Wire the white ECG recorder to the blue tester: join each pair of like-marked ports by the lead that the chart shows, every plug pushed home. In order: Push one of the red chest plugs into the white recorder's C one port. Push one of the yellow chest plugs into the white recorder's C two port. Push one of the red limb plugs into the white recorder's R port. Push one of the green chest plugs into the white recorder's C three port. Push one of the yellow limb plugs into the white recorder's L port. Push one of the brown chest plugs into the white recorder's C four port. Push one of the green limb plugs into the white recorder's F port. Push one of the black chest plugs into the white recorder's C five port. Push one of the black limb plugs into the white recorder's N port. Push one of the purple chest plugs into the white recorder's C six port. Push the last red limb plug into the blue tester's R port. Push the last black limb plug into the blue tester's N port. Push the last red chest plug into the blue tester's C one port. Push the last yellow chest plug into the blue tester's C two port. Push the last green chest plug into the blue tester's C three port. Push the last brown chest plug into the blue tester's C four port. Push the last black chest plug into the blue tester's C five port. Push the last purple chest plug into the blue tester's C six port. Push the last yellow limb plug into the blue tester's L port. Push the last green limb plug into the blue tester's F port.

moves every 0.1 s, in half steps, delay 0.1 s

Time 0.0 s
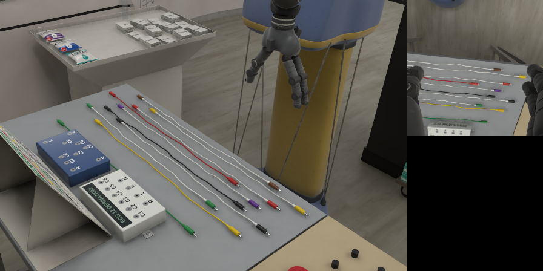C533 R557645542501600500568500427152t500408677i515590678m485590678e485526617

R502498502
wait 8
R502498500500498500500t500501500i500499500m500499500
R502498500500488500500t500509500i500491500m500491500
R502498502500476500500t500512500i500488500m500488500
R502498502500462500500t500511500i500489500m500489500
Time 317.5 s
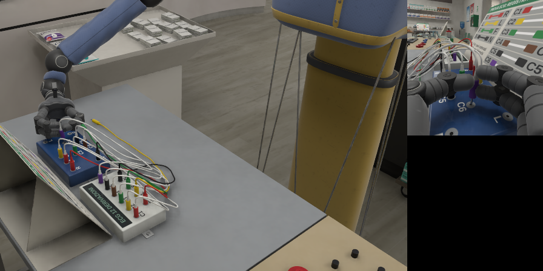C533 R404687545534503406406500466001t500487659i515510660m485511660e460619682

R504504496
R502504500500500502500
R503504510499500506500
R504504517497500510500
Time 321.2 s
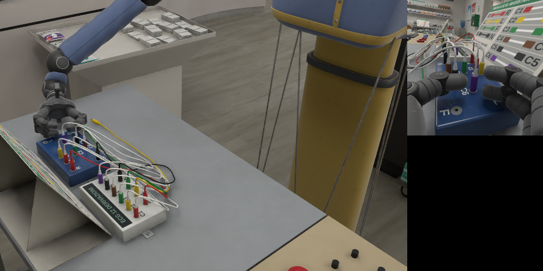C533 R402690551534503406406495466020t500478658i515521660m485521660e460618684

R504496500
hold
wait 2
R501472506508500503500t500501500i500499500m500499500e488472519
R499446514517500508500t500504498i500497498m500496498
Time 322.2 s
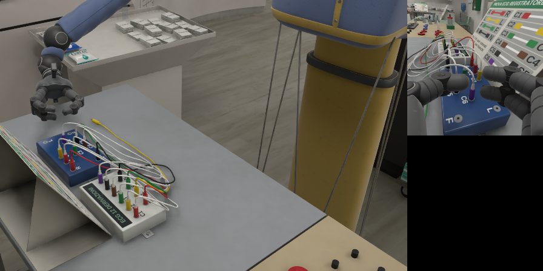C533 R401673556533525409407495464013t500482657i515518659m485518659e454595701

R509440535550482521500t500497503i500502502m500502502e462412500
R513470531546480521500t500494504e468454477
R518488526542476520500t500494503
R517488528544474524500
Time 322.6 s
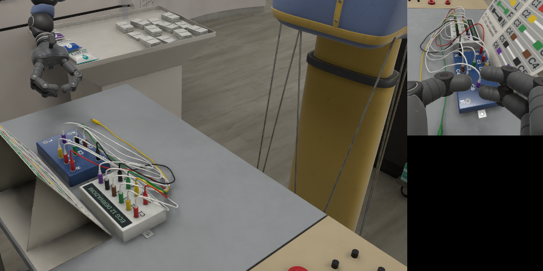C533 R402664563537558428412496452013t500482658i515518660m485517660e448580700

R521488530546472527500
R525492535549472531500
R530500541553470537500
R537514554554472543500e477476466
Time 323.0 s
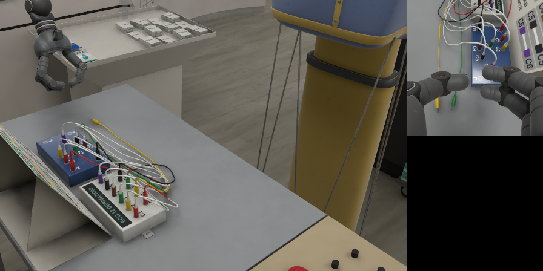C533 R406664571532585458423497436016t500480658i515519660m485518660e442574694

R543540571552480545500e483460486
R548564581544488541500e490462499
R548580581535496532500e499486506
R538580564524500522500
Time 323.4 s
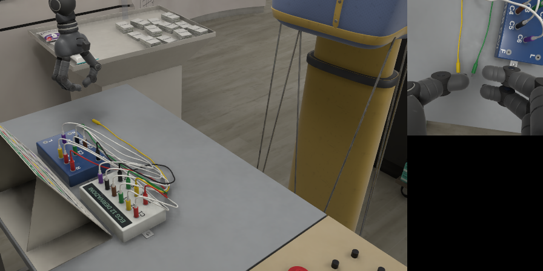C533 R415675587508599492432499426016t500480658i515519660m485518660e441567695

R521570534513500513500
R511552509
R504524500
hold
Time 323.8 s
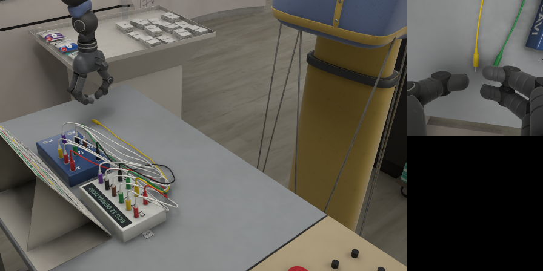C533 R418688594500600500432500427016t500480658i515519660m485518660e441571694

hold
hold
hold
R513522489
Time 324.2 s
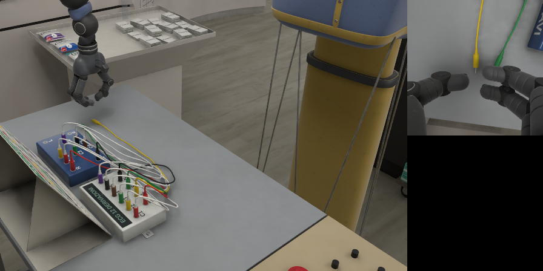C533 R418688594500600500432500427016t500480658i515519660m485518660e441570694

R524548478500498500500
R531568471500496500500
R531572473500494500500
R524566482
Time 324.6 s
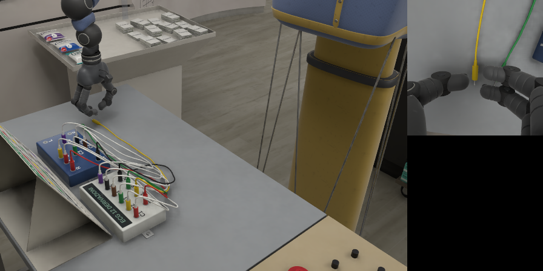C533 R422699589500600500434500425016t500480658i515519660m485518660e441579688

R509548495
R493526511500500502500
R482510520
R484502517
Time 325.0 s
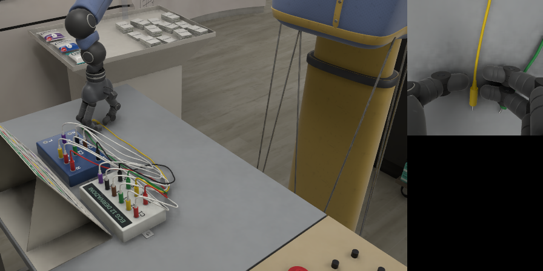C533 R423709589500600500435500424015t500480658i515518659m485518659e442582687

hold
R500502502
Rt500499501m500502501
hold
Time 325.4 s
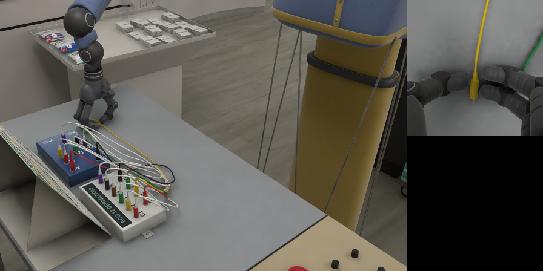C533 R421709590500600500435500424015t500480658i515518659m485517659e442581688

Rt500504501i500497501m500497501
Ri500496501m500496501
Rt500504501
Rt500503501i500496501m500496501
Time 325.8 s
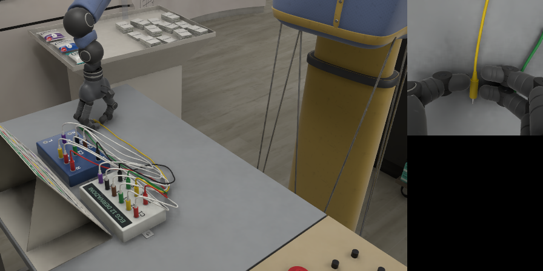C533 R421709590500600500435500424009t500484658i515515659m485515659e442581688

Rt500503501i500496501m500496501
Rt500498501i500496501m500501501
Rt500502499i500498499m500497499
Rt500510495i500492496m500492496
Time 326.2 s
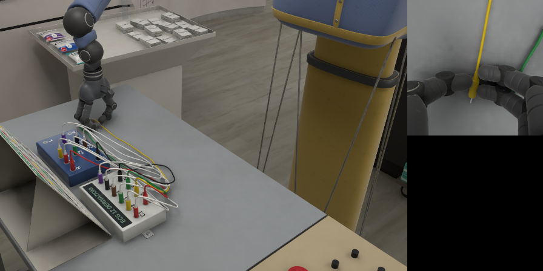C533 R421708590500600500435500424005t500485659i515512660m485513660e442581688

Rt500516490i500488493m500487493
Rt500517489i500486492m500486492
R504498500t500515491i500488494m500487494
R504482500t500512493i500490495m500489495
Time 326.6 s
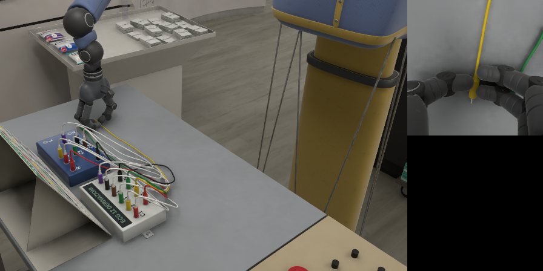C533 R421709590500600500435500424002t500487657i515511659m485512659e442581688

R504458500t500510494i500491496m500491496
R506426497t500509496i500493497e493466511
R507402489498502498500e491458511
R491390469489506487500t500510495i500492496
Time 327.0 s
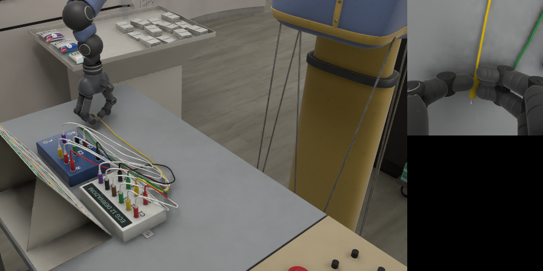C533 R421699590500600500435500424002t500487658i515511659m485512659e441575690

R467392445477512472500
R441408426464518460500t500511493i500491495m500490495
R422422412452524453500
R419440408445528450500
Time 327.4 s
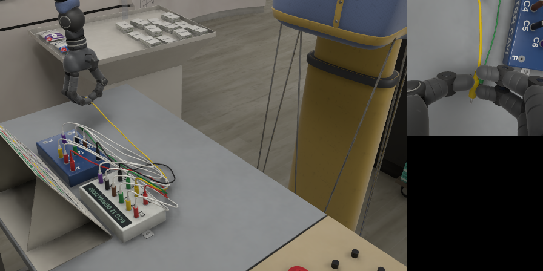C533 R413678577519596479427500432001t500487658i515511660m485512659e440571690

R424454410440530454500t500512492i500490494m500489494
R432470411436532458500
R438482418433532461500t500513492i500489494m500488494e517562488
R450500433437530468500e521570490
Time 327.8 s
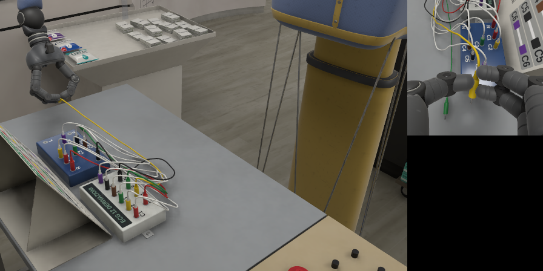C533 R397669557538568438414501448001t500487658i515511660m485511659e441580686

R461514448442528474500t500514491i500488494m500487494e531584493
R475534463444526478500e539598496
R486554481444526480500t500516490i500487493m500486493e547608493
R496564496447522483500e554616483
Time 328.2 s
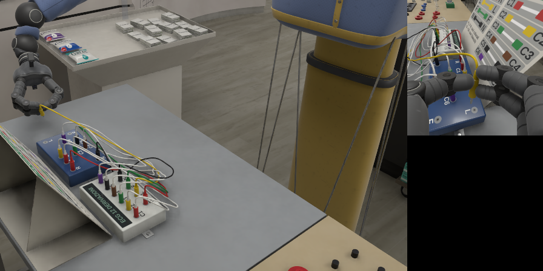C533 R389673546534530411407500464001t500487659i515510660m485511660e447597685

R504558502457516488500t500517489i500486492m500485492
R506542503471512493500
R504520502t500518488i500485491m500484491
hold
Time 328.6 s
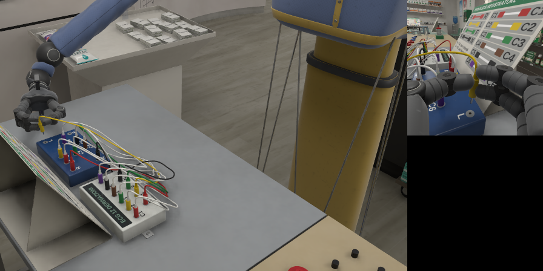C533 R389683545527504404404500473001t500487659i515510660m485511660e455613682

hold
R504498498498502500500
R504496500
R504496500
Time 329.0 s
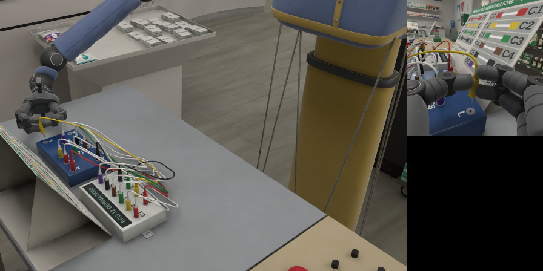C533 R389683545526503403403500474001t500487659i515510660m485511660e456614682

hold
hold
R502508502
R502520504
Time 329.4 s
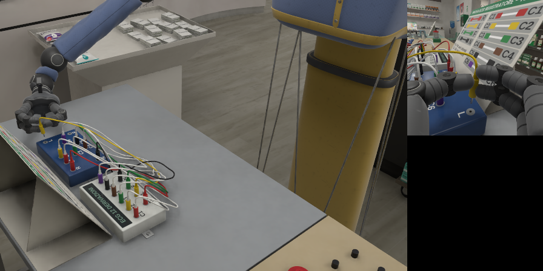C533 R389684546526503403403500474001t500487659i515510660m485511660e456614681

R502518500
R503510494502500500500
R505506492
R507506493
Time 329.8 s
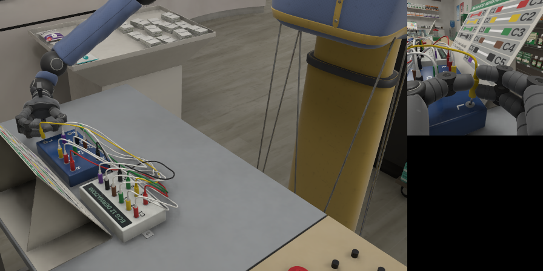C533 R389688545526503403403500474001t500487659i515510660m485511660e456615679

R506506497
R504506502
R505508509499500506500
R507506515497500512500
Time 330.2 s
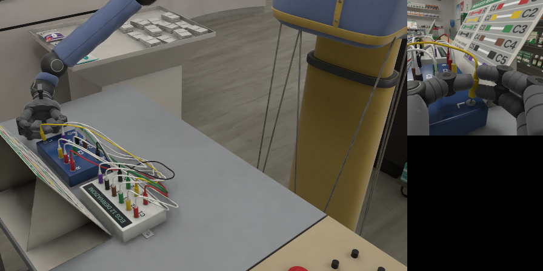C533 R389689545526503403403498474001t500487659i515510661m485511660e456616678

R505506515497500510500
hold
Rt500519487i500484491m500483490
hold
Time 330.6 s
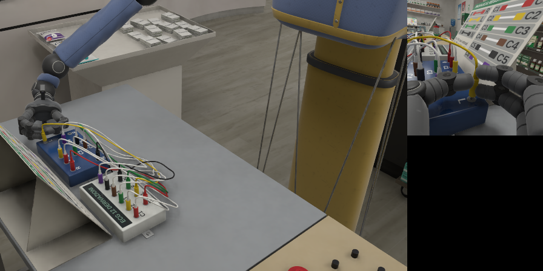C533 R389690546526502403404494474001t500487660i515510661m485511661e456616679

R503500506
R503506506
R503512506
R503516506
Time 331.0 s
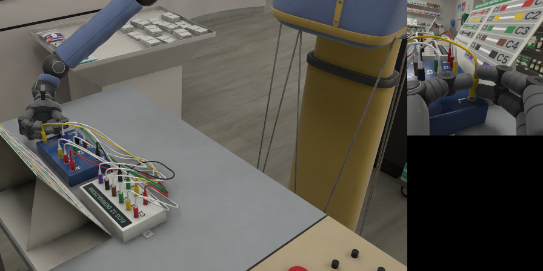C533 R390690546526502403404494474001t500487660i515510661m485511661e456616678

R501520506
R501520506
R502516504
hold
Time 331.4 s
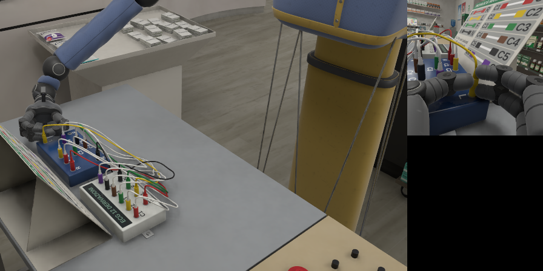C533 R390691546526502403404493474001t500487660i515510661m485511661e456617676

R502514504
R502508504
R502502504
R502500504
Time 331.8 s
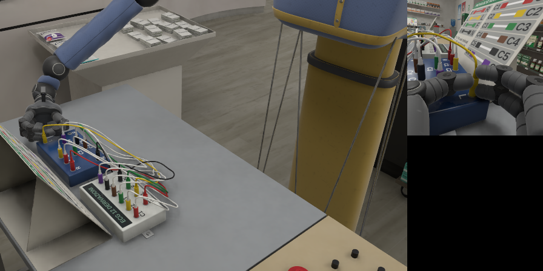C533 R390691546526502403404494474001t500487660i515510661m485511661e456617677

hold
hold
R504500504t500518487i500486491m500485490
Rt500508493i500496495m500495494
Rt500496498i500507499m500506498
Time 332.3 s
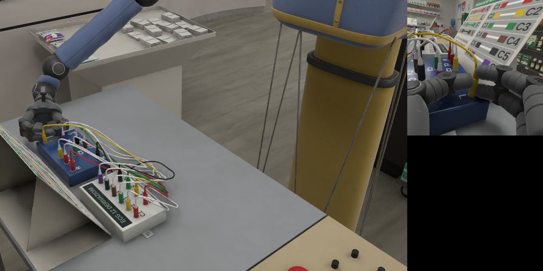C533 R390691546526503403404494474001t500487660i515510661m485511661e456617677

Rt500491499i500511499m500510499
Rt500490500i500511501m500510500
Rt500493501i500507501m500506501
Rt500498500i500502500m500502500
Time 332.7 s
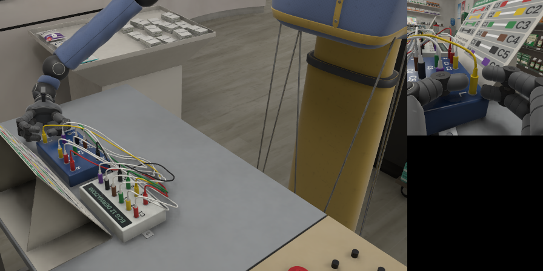C533 R389692547526503403404494474021t500477659i515520660m485521660e456617678

hold
R501494506
R499492514
R498490522
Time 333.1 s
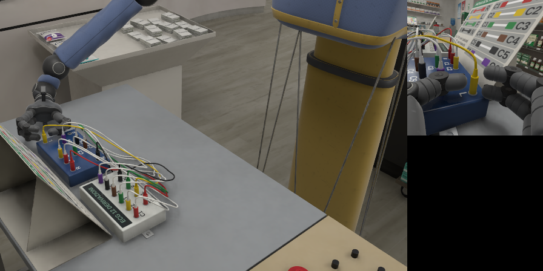C533 R389691548526503403404494474021t500477659i515521660m485521660e456616679

R498490524
R498490518
hold
hold
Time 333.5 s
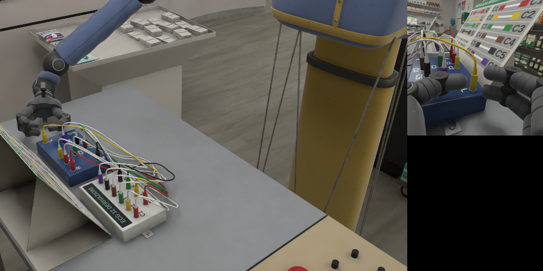C533 R388690552526503403404494474021t500477659i515521660m485521660e456615681

hold
R501474508508500503500t500502500i500499500m500499500
R499448514516500504500t500505498i500497499m500497499
R496416524525500507500t500503499i500499499m500499499
R499402526533498509500t500504498i500497498m500497498e469388569
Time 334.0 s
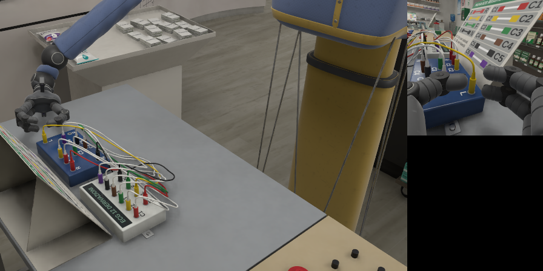C533 R387684553525511404404494474016t500480658i515519660m485519660e454606690

R501396530543494514500t500498501i500501501m500500501e460364558
R505408531551490515500t500501500i500499500m500498500e461376532
R511436529551486515500t500503499i500497499m500497499e468416503
R518468524549482515500t500499501i500500501m500500501e472456477
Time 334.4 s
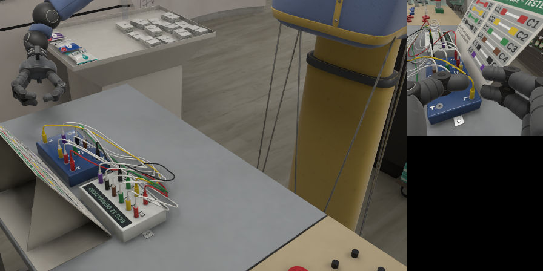C533 R387665559526542413405494468015t500481658i515518659m485518660e448581700

R522484520547480515500m500501501e470472461
R522488520548478519500
R524486520550478521500
R528490523554478523500
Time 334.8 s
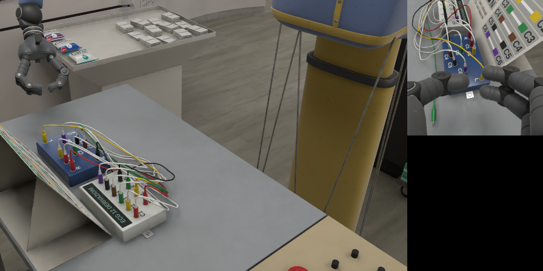C533 R391664565529571436411496455015t500480659i515518660m485518660e443574695

R536496526557476530500
R541510534561476534500e471482443
R552536547559484534500e478480458
R557562554551492533500e485494466
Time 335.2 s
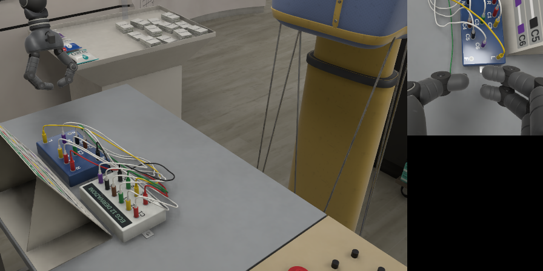C533 R398666572517595473419498441016t500480659i515518660m485518660e438569687

R557578554541496528500e489496473
R546582545530500519500e488492475
R528572527517502510500e490498475
R511552509e496510482
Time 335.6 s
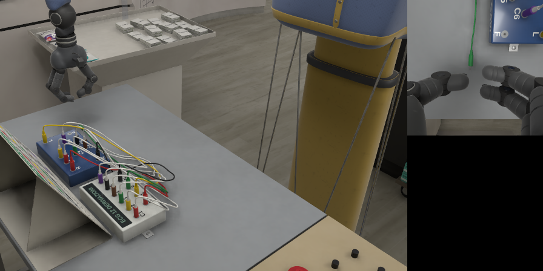C533 R408683583501600499420500440016t500480659i515518660m485518660e436567683

R504524500e499508492
R504504498
hold
hold
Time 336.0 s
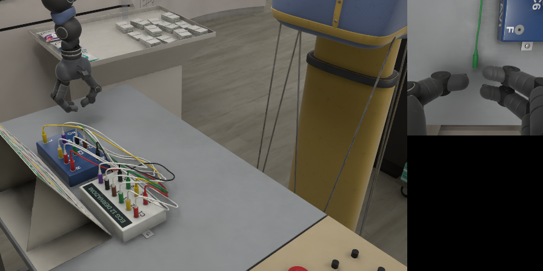C533 R408688584501600500420500440016t500480659i515518660m485518660e436568682

R504496500
R504498500
R507518495500498502500
R511548487
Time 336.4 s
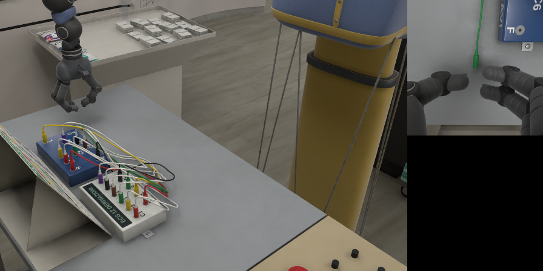C533 R408690583500600500420500440016t500480659i515518660m485518660e436569682

R514570483
R514580485500498500500
R511568489
R508550497
